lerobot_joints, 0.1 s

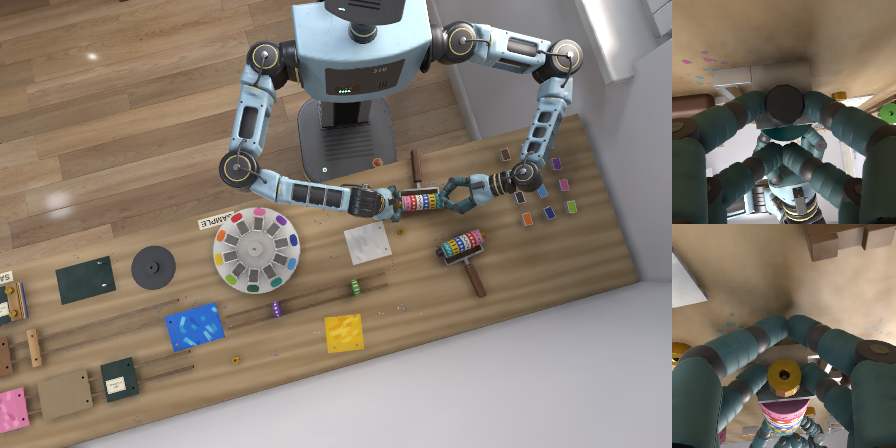R joints 88 27 -90 100 -80 64 74, 429 55 26, -6 47 -88, -100 3 9, 0, tips 19 -4 130, 19 9 130, -19 18 131, -19 -19 131. L joints 64 79 -72 108 -45 62 5, 434 207 49, 4 -81 -59, 99 -5 13, 18, tips 19 17 130, 19 -17 130, -19 -6 127, -19 5 127. Torso joints 569. Base. Camera 603 -139 1164, -12 2 -99, 13 99 0
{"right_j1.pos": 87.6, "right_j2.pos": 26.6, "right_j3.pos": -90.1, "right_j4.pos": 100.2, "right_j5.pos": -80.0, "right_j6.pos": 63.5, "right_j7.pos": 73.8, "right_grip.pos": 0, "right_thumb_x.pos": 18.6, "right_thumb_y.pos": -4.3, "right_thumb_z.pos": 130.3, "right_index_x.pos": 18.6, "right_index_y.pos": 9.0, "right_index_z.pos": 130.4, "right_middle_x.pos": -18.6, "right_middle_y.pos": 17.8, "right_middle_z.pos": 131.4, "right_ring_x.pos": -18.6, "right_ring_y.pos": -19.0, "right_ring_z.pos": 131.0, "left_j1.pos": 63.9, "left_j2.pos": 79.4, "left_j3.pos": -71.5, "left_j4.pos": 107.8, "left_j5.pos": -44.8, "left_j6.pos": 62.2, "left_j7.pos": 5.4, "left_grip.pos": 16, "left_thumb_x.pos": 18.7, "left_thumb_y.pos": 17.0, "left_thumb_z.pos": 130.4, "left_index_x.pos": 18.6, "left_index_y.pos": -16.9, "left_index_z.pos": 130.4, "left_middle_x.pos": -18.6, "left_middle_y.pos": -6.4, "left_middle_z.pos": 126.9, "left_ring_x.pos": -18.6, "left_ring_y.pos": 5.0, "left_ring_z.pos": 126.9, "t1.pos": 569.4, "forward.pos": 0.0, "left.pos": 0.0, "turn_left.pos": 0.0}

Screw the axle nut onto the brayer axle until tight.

{"right_j1.pos": 85.8, "right_j2.pos": 24.7, "right_j3.pos": -88.4, "right_j4.pos": 94.3, "right_j5.pos": -73.2, "right_j6.pos": 67.4, "right_j7.pos": 70.3, "right_grip.pos": 0, "right_thumb_x.pos": 18.6, "right_thumb_y.pos": -2.9, "right_thumb_z.pos": 129.9, "right_index_x.pos": 18.6, "right_index_y.pos": 6.3, "right_index_z.pos": 129.2, "right_middle_x.pos": -18.6, "right_middle_y.pos": 12.0, "right_middle_z.pos": 129.7, "right_ring_x.pos": -18.6, "right_ring_y.pos": -13.0, "right_ring_z.pos": 129.9, "left_j1.pos": 59.6, "left_j2.pos": 87.1, "left_j3.pos": -71.3, "left_j4.pos": 116.4, "left_j5.pos": -42.4, "left_j6.pos": 48.7, "left_j7.pos": -10.8, "left_grip.pos": 3, "left_thumb_x.pos": 18.5, "left_thumb_y.pos": 2.8, "left_thumb_z.pos": 125.2, "left_index_x.pos": 18.6, "left_index_y.pos": 4.9, "left_index_z.pos": 121.3, "left_middle_x.pos": -18.6, "left_middle_y.pos": 2.9, "left_middle_z.pos": 121.8, "left_ring_x.pos": -18.6, "left_ring_y.pos": -4.5, "left_ring_z.pos": 122.1, "t1.pos": 569.5, "forward.pos": 0.1, "left.pos": -0.1, "turn_left.pos": 0.0}
